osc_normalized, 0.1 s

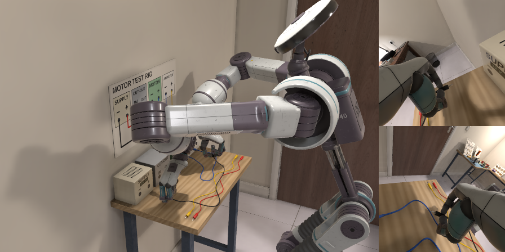R 506 -136 60, 0 0 -100, -82 -57 0, 0, tips 24 45 133, 27 70 135, 9 55 79. L 524 268 55, 0 1 -100, 12 -99 -1, 0, tips 24 -45 133, 27 -71 135, 9 -55 79. Base. Camera -127 1365 931, 42 -82 -40, -89 -45 0

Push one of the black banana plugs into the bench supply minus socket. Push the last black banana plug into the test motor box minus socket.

[0.000, 0.000, 0.000, 0.000, 0.000, 0.000, 1.00, 0.000, 0.000, 0.000, 0.000, 0.000, 0.000, 0.000, 0.000, 0.000, 0.104, -0.004, -0.033, -0.007, -0.006, 0.014, 1.00, 0.000, 0.000, 0.000, 0.000, 0.000, 0.000, 0.000, 0.000, 0.000, 0.000, 0.000, 0.000]
